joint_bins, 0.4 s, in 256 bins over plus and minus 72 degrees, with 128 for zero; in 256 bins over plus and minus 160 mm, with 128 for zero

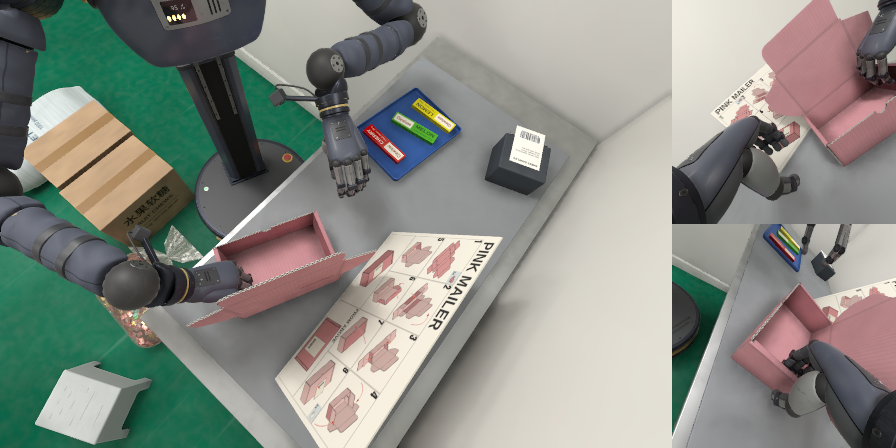R joints 46 40 -53 90 82 -68 -58, 536 -157 905, 13 -5 -99, 2 100 -5, 21, tips 15 29 124, 21 65 125, 4 65 125, -13 66 122, -27 68 109. L joints 20 47 -50 140 -3 -76 59, 446 141 988, 37 -5 -93, -92 14 -37, 45, tips 15 -17 124, 20 -77 125, 4 -77 125, -13 -78 121, -28 -80 109. Torso joints 768. Camera 716 -47 1617, -28 21 -94, 44 90 7

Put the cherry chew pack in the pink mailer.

131 131 130 134 130 124 134 106 128 123 128 128 133 128 128 133 128 128 133 128 129 133 128 128 128 128 128 128 128 128 120 128 128 128 128 128 128 128 128 128 128 128 128 128 128 128 128
